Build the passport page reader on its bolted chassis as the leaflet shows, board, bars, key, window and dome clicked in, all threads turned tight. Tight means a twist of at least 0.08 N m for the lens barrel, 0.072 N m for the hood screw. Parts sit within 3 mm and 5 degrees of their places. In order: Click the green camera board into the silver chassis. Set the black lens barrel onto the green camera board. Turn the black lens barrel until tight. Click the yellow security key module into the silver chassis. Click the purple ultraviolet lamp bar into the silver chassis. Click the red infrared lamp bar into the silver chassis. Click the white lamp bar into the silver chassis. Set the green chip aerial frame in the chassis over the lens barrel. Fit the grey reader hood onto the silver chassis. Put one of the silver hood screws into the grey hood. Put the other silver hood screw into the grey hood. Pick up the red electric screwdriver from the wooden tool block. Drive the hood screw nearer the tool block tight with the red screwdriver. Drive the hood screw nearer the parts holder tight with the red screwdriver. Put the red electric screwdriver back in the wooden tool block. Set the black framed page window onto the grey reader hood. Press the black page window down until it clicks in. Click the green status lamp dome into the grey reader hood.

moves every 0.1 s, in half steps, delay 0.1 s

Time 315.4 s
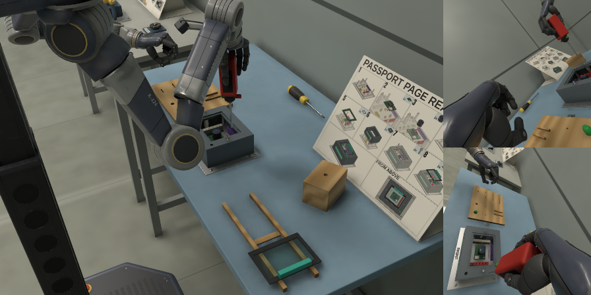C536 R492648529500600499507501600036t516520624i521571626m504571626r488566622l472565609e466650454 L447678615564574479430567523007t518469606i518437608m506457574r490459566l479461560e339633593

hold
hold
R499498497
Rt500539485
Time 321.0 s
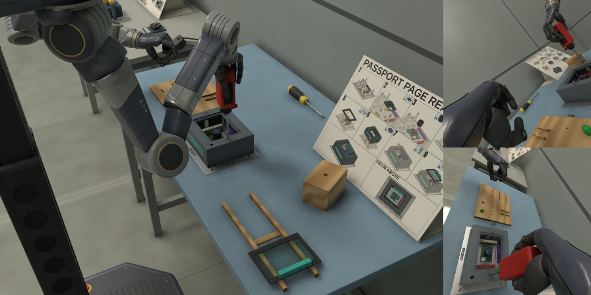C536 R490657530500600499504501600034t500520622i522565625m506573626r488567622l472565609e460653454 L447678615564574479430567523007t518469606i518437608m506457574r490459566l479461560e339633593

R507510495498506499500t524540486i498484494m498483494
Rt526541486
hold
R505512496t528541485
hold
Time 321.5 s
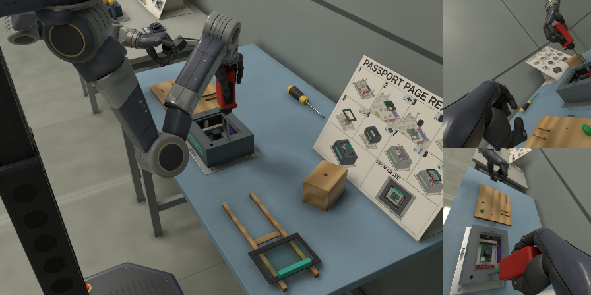C536 R491657530500600499503501600035t502520623i523566625m506573625r488567622l472565609e460653454 L447678615564574479430567523007t518469606i518437608m506457574r490459566l479461560e339633593

hold
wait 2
R503510495497494501500
R501510494497482501500
R501510494500476500500
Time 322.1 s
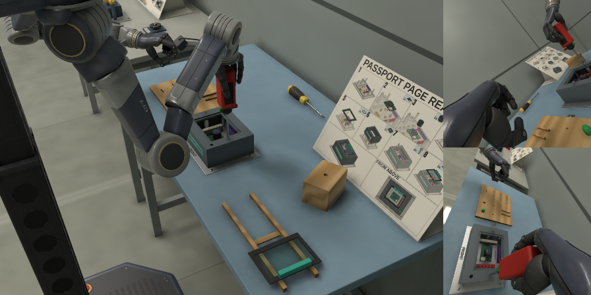C536 R491657530500600499497501600035t505520623i523567625m506573625r488566622l472565609e462652453 L447678615564574479430567523007t518469606i518437608m506457574r490459566l479461560e339633593

R500508493500474500500t524542484i497481493m497482494r500495498
R499502495499482502500
R498496496499492502500t520541484i498478493m499483495
R498484496
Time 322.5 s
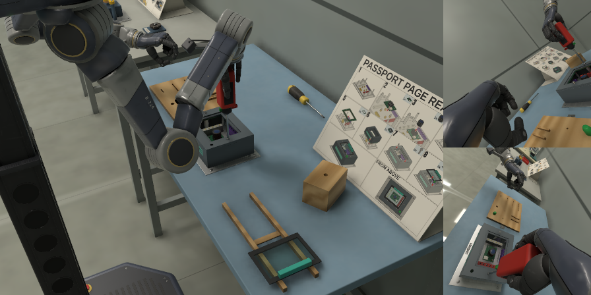C536 R491657529500600498478502598036t511520624i521569625m503572625r487563621l472565609e466650454 L448678615564574479429567523007t518469606i518437608m506457574r490459566l479461560e339633593

R498472496
R498472496
Rt506540485m501485495
hold
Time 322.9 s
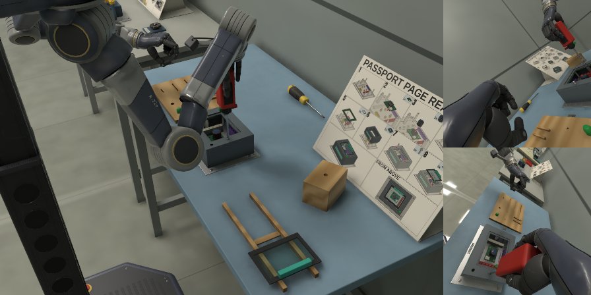C536 R491656529499600498477502597036t513520624i522570626m504573626r487563620l472565609e467650454 L448678615563574479429567523007t518469606i518437608m506457574r490459566l479461560e339633593

R497474498t506538486i498478493m500485495
R497478498499502497500t506537487r501498500
R498506496498498499500
R502518497499496502500t504539486i499476492
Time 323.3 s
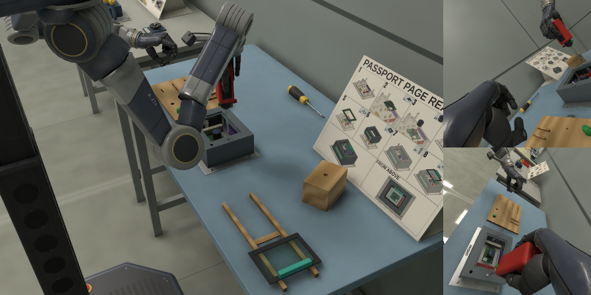C536 R491653529501600499478501598036t513521624i521571626m504572626r487562620l472565609e468649454 L447677615564574479430567523007t518469606i518437608m506457574r490459566l479461560e339632593

R501514498499494502500
R499506497500490500500
R496500495500486500500
R496498495500488500500r501498500
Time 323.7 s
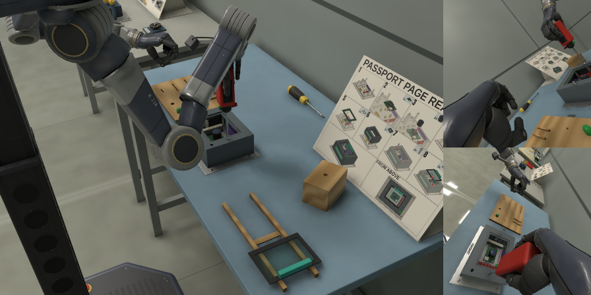C536 R491656529500600499472501596036t513521624i522571626m504572626r487562621l472565609e468649454 L448678615564574479429567523007t518469606i518437608m506457574r490459566l479461560e339633593

hold
R499496497500498500500
Rt503539485r500497499
hold
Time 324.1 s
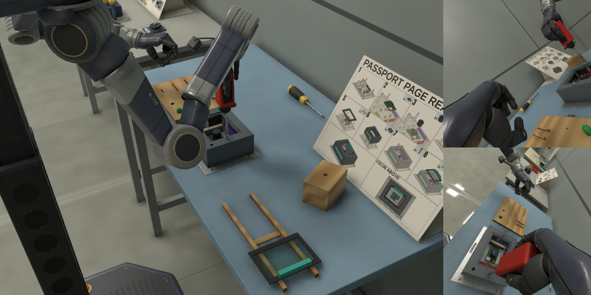C536 R491656529500600498468501595036t513521624i522570626m504572626r487562621l472565609e469648454 L447678615564574479430567523007t518469606i518437608m506457574r490459566l479461560e339633593

hold
R498494499
R498488499
R499480497
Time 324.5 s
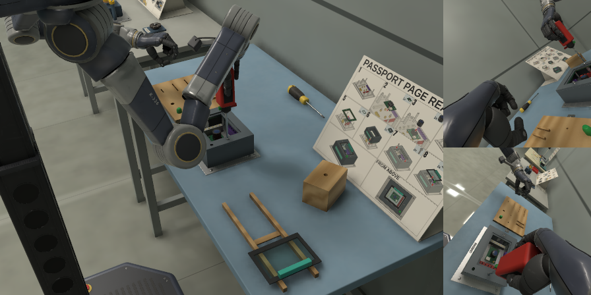C536 R491655529500600498468501595036t512521624i522570626m504572626r487562621l472565609e469648454 L447678615564574479430567523007t518469606i518437608m506457574r490459566l479461560e339633593

R498476496
R498484496
hold
hold
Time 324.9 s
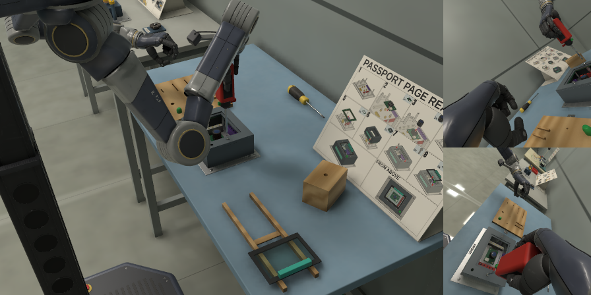C536 R491652529500600498468501595036t512521624i522570626m504572626r487562621l472565609e471647454 L447678615564574479430567523007t518469606i518437608m506457574r490459566l479461560e339633593

hold
hold
hold
R501498498t503538486r501497499
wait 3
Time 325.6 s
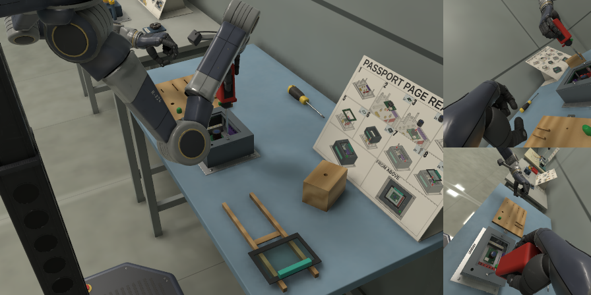C536 R491652529500600498468501595036t512521624i522570626m504572626r487562621l472565609e471647455 L448678615564574479429567523007t518469606i518437608m506457574r490459566l479461560e339633593

R486492520501508498500
R473486547501518498500
R461484568501526498500
R456480581501532498500
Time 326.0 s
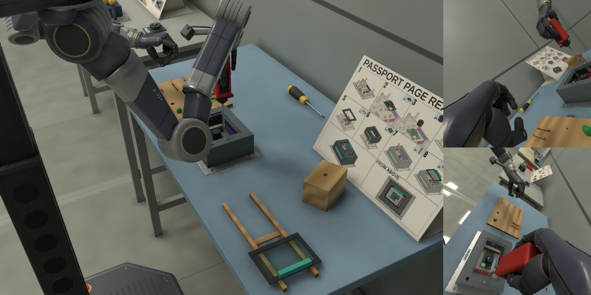C536 R487650538501600499480501598036t512521624i522570626m504572626r487562621l472565609e472646459 L448678615564574479429567523007t518469606i518437608m506457574r490459566l479461560e339633593

R455480585503534499500
R455480585504532498500e518484552
R455484582504532498500
R458492577503532499500
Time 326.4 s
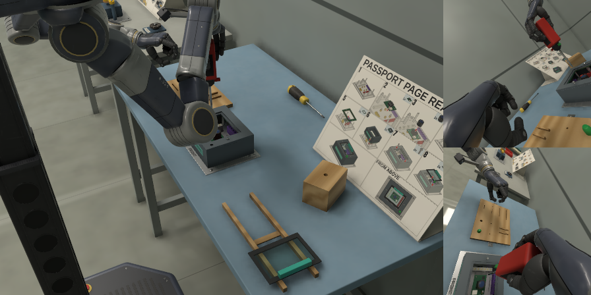C536 R477647557501600500504500600036t512521624i522570626m504572626r487562621l472565609e475643471 L447678615564574479429567523007t518469606i518437608m506457574r490459566l479461560e339633593

R473514551503522499500
R487532523501510498500
R496524502t502538486r501496499
R499508495
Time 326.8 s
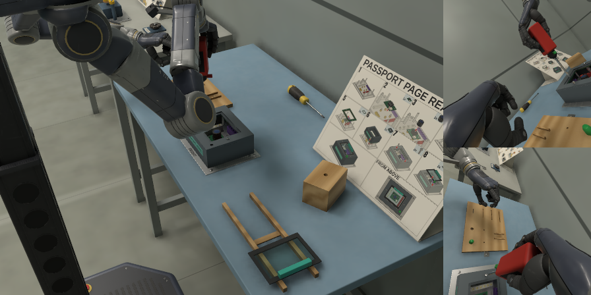C536 R473651565502600500515500599036t511521624i522570626m504573626r487562621l472565609e473644475 L447678616564574479430567523007t518469606i518437608m506457574r490459566l479461560e339633593

hold
hold
hold
R499500497
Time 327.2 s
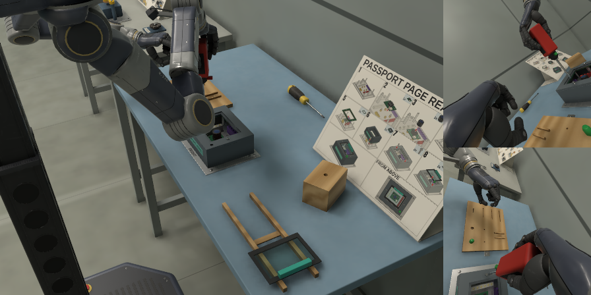C536 R473652565502600500515500599036t511521624i522570626m504573626r487562621l472565609e473644475 L447678615564574479429567523007t518469606i518437608m506457574r490459566l479461560e339633593

R499504497502500501500
R499506497
R499504497
R499504497501500498500
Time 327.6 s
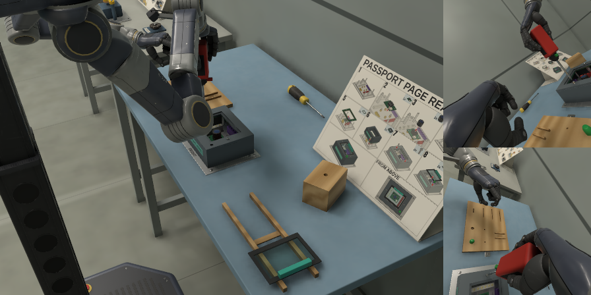C536 R473653565501600501515499599036t511521624i522570626m504573626r487562621l472565609e472645474 L447678615564574479430567523007t518469606i518437608m506457574r490459566l479461560e339633593

R499506497
R499506497
R499506497
R498508496
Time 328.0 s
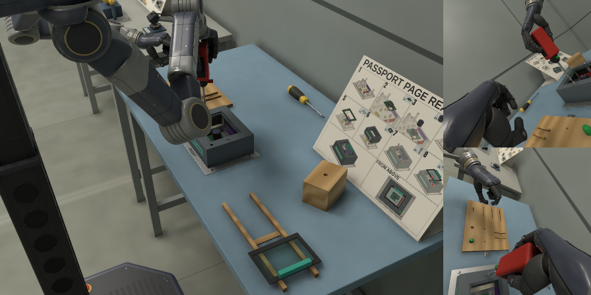C536 R474655565502600501515499599036t511521624i522570626m504573626r487562621l472565609e471646473 L447678615564574479430567523007t518469606i518437608m506457574r490459566l479461560e339633593

R498508496
R499496497
hold
hold
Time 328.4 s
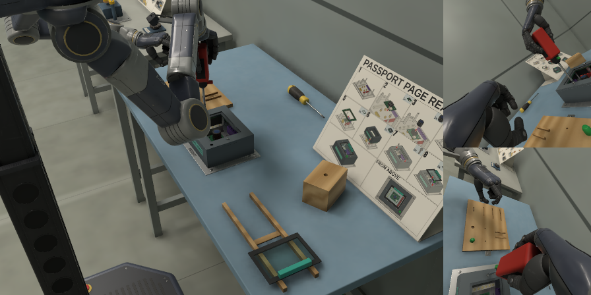C536 R473656565502600501515499599036t510521624i522570626m504573626r487562621l472565609e470646473 L447678615564574479430567523007t518469606i518437608m506457574r490459566l479461560e339633593

hold
hold
hold
hold
R500502496
